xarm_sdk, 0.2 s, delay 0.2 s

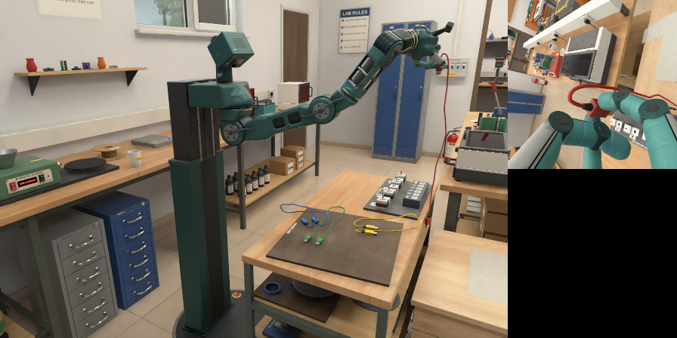R 725 210 560, 50 71 -50, -27 -42 -86, 23, tips 0 27 112, 14 8 151, -14 8 151. Base. Camera 760 -1140 593, -45 84 -30, 88 47 -2
arm.set_servo_cartesian([725.0, 209.8, 560.0, -120.1, -1.2, -34.3])
arm.set_gripper_position(132)
arm.move_thumb(0.0, 27.3, 111.7)
arm.move_index(13.9, 8.0, 150.8)
arm.move_middle(-13.8, 8.0, 151.0)
base.move(0.0, 0.0, 0.0)

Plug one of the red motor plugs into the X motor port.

arm.set_servo_cartesian([724.8, 210.0, 560.0, -120.1, -1.2, -34.3])
arm.set_gripper_position(47)
arm.move_thumb(0.0, 27.4, 110.8)
arm.move_index(-2.4, -1.6, 141.3)
arm.move_middle(2.2, -1.4, 141.0)
base.move(-0.2, 0.0, 0.0)
